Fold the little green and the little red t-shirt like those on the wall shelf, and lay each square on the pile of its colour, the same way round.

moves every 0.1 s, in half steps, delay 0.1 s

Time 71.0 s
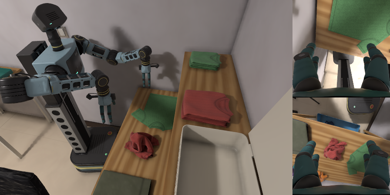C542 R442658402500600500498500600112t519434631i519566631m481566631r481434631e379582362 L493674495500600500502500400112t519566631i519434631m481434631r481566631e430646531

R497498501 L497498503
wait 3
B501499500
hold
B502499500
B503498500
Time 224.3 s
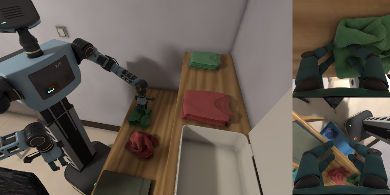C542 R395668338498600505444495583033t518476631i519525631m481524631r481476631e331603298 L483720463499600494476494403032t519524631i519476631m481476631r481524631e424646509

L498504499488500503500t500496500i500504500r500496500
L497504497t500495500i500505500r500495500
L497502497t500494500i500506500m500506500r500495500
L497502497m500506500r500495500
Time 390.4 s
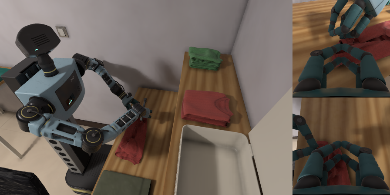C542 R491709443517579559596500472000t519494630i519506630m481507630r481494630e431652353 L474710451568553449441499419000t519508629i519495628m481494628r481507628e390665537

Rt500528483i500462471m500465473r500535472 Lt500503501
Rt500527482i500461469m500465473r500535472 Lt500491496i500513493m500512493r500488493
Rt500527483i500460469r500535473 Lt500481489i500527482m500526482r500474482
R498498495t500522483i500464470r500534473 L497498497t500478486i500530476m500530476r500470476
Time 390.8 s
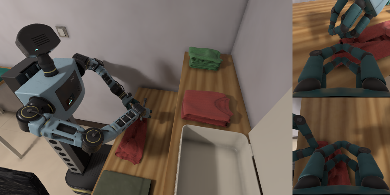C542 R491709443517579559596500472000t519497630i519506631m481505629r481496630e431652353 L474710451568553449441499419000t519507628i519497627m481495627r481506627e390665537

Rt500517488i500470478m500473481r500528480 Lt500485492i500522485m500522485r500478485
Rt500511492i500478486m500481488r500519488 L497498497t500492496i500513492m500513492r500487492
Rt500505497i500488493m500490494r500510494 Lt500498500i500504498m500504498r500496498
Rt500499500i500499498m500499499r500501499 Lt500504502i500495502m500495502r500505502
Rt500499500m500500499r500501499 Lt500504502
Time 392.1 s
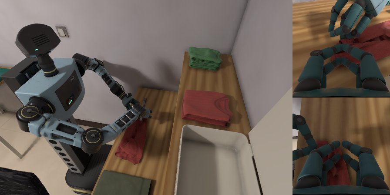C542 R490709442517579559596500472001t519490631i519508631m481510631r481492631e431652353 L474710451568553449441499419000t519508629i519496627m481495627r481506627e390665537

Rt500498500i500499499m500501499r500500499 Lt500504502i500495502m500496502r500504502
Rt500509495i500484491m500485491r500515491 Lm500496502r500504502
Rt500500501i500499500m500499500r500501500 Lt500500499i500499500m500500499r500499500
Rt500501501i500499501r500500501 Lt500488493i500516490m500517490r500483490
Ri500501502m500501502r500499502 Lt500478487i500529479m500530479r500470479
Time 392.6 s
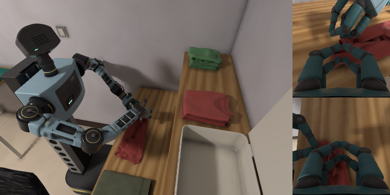C542 R490709442517579559596500472000t519491631i519506631m481509630r481494630e431652353 L474710451568553449441499419000t519508628i519496627m481494627r481506628e390665537

Rt500503500m500498501r500501501 Li500528479m500528479r500472479
Rt500504500m500497500 Lt500488494i500519488m500519488r500480487
Rt500504498i500491496m500493497r500507497 Lt500494497i500510494m500510494r500489493
Rt500515492i500476486m500478487r500523487 Lt500500501i500501500m500501500r500498499
Rt500511494i500481490m500482491r500518490 Lt500505502i500495502m500495502r500504502
Rt500504498i500492496m500493497r500507497 Lt500504502i500495502r500504502
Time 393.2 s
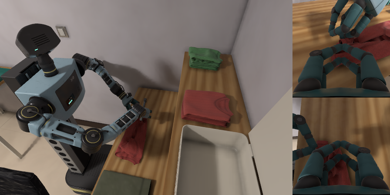C542 R490709442517579559596500472000t519494630i519504631m481506630r481496631e431652353 L474710451568553449441499419000t519508628i519496627m481494627r481507627e390665537

Rt500501499i500496498m500497499r500503498
Rt500501499m500497498 Lt500492497i500511495m500511495r500489495
Ri500496498m500497498r500503498 Lt500481490i500526484m500526484r500474484
Lt500477486i500532477m500531477r500469476
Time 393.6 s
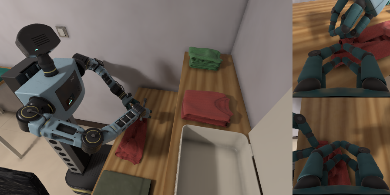C542 R490709442517579559596500472000t519492631i519505631m481507631r481494631e431652353 L474710451568553449441499419000t519508628i519496627m481494627r481506628e390665537

Rt500502499 Lt500484491i500523485m500523485r500477484
Ri500497498 Lt500490495i500514491m500514491r500485491
Lt500497499i500505498m500505497r500494497
Lt500503502i500495502m500495502r500504502
Lt500504502i500495502r500505502
hold
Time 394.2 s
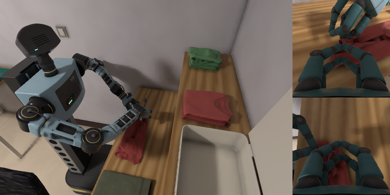C542 R490709442517579559596500472000t519492630i519505631m481507630r481494630e431652353 L474710451568553449441499419000t519510630i519494628m481492628r481508629e390665537

Lt500492496i500511494m500511494r500489494
Lt500481490i500525484m500526484r500474484
Lt500477486i500531477m500531477r500469477
Lt500484491i500522485m500523485r500477485
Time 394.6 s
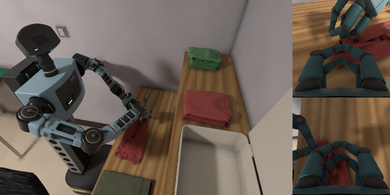C542 R490709442517579559596500472000t519492630i519505631m481507630r481494630e431652353 L474710451568553449441499419000t519508628i519497626m481495627r481506627e390665537

Lt500491495i500514492m500514492r500485491
Lt500497499i500504498m500505498r500494497
Lt500504502i500495503m500495503r500504502
Li500494502m500495502r500504502
hold
Lt500492496i500511494m500511494r500489494
Lt500481489i500526483m500526483r500474483
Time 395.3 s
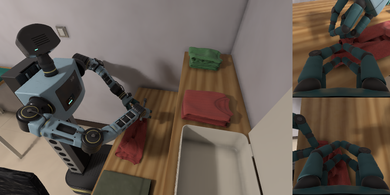C542 R490709442517579559596500472000t519492630i519505631m481507630r481494630e431652353 L474710451568553449441499419002t519511630i519492628m481491629r481509629e390665537

Lt500477486i500532477m500531477r500469477
Lt500483491i500523484m500524484r500476484
Rm500497498 Lt500490495i500515491m500515491r500485491
Lt500496499i500506497m500506497r500494497
Lt500503502i500496502m500497502r500503502
Rm500497499 Lt500504501i500495502m500495502r500505502
Lt500503501
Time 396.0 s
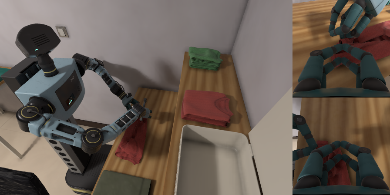C542 R490709442517579559596500472000t519492630i519505631m481508630r481495630e431652353 L474710451568553449441499419000t519509630i519495627m481493628r481507628e390665537

Lt500497499i500503499m500503499r500496499
Lt500486493i500519489m500520489r500480489
Lt500477487i500531478m500532478r500468478
Li500528479r500472479
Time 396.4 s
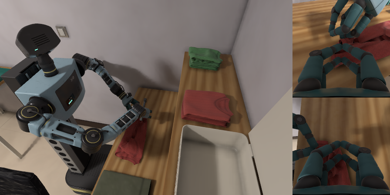C542 R490709442517579559596500472000t519492630i519505631m481508630r481495630e431652353 L474710451568553449441499419000t519507628i519497627m481495627r481505627e390665537

Lt500486493i500519488m500520487r500480487
Lt500493496i500510494m500511493r500489493
Lt500499500i500501499m500502499r500498499
Lt500504502i500495502m500496502r500504502
Lm500496502r500504502
Lm500497501
Lt500493497i500510496m500510495r500490495
Lt500482490i500524485m500525484r500475484
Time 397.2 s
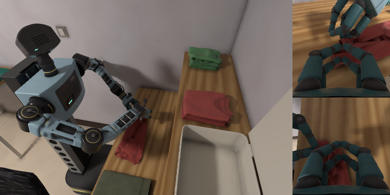C542 R490709442517579559596500472000t519492630i519505631m481508630r481495630e431652353 L474710451568553449441499419002t519511630i519493628m481491629r481509629e390665537

Lt500476485i500531476m500531476r500468476
Lt500483490i500524483m500524483r500476483
Lt500489495i500515491m500515491r500484491
Lt500496499i500506497m500506497r500493497
Lt500503502i500497502m500497502r500503502
Lt500503501i500495502m500496502r500504502
Lr500504501
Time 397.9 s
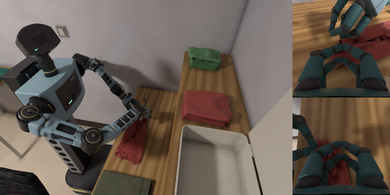C542 R490709442517579559596500472000t519492630i519505631m481508630r481495630e431652353 L474710451568553449441499419000t519510630i519495628m481493628r481508629e390665537

Lt500498499i500502499m500502499r500498499
Lt500487494i500518490m500518490r500482490
Lt500478488i500530479m500530479r500469479
R496502498 L499502497t500479487i500529478m500529478r500470478
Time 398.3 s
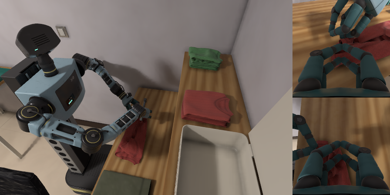C542 R490709442517579559596500472000t519492630i519505631m481508630r481495630e431652353 L474710451568553449441499419000t519507629i519497627m481495627r481505627e390665537

R496508500 L499508497t500486492i500520486m500521486r500479486
R495516502 L502516496t500492496i500512493m500512493r500488493
R492522503t500503499i500494498m500494498r500505498 L502524494t500499499i500503498m500503498r500497498
R492528503t500513493i500479488m500480489r500520489 L504528495t500504502i500495502m500496502r500504502
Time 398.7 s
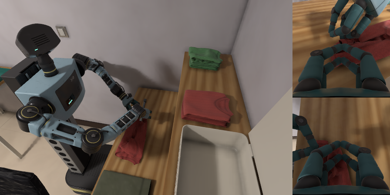C542 R490712443517579559596500472000t519492630i519505631m481508630r481495630e431653353 L475712450568553450441499419000t519508629i519497627m481495627r481506628e389667536

R491530505t500522487i500467476m500468478r500532477 L504530495
R492528503t500525484i500464471m500465473r500535472 L502526494t500495498i500506497m500507497r500493497
R493522501t500524485i500465472m500465474r500534473 L502522496t500483491i500522486m500523486r500477486
R496514500i500465472r500534473 L499514497t500477485i500531476m500532476r500468476
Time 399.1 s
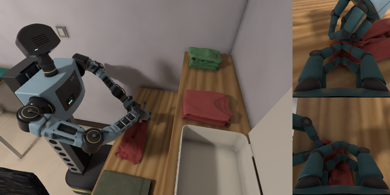C542 R489716444517579559596500472000t519494629i519503630m481506630r481496630e430655355 L476717450568553449441499419000t519507629i519496627m481495628r481506628e389669533

Lt500478487i500530478r500469477
Rt500524486i500464472r500535473 Lm500530478
R500500500 Lm500531478r500469478
R503500497 L494500499i500530479
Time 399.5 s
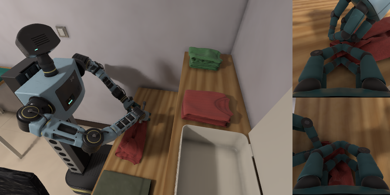C542 R489717444517579559596500472000t519494629i519503630m481506630r481496630e430656355 L476718450568553449441500419000t519507628i519498627m481495627r481505628e389670533

R508500497t500524485i500464471 L491500500t500477487i500530478
R513500495 L487502501m500532477r500468477
R516500494 L484502502
R518500493 L481502503i500531477
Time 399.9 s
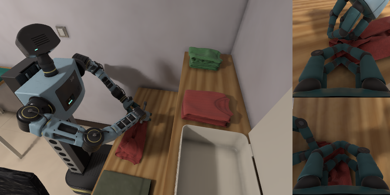C542 R491718443517579559596500472000t519494630i519503630m481506630r481496630e430656357 L474717450568553449441499419000t519507629i519498628m481496628r481505629e388669533

R520498494 L481502505t500476486m500533476r500467476
R520498494 L481502505
R521500492 L479502504
R521500492 L479502504
